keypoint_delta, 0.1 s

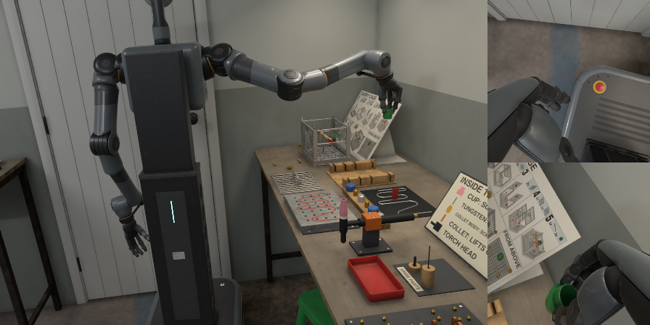R 556 350 1572, -1 100 -5, 77 4 64, 28, tips 17 21 124, 25 66 125, 6 67 125, -14 43 56. L -508 900 1575, 64 65 -40, 47 -75 -47, 96, tips 17 13 122, 29 -106 123, 6 -107 125, -18 -107 121. Base. Camera 1440, -2 32 95, 100 7 0

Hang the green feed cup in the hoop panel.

R482501523517501508486500498t500509499i500496499m500494498r500500500 L500500500m500500500 B500500500
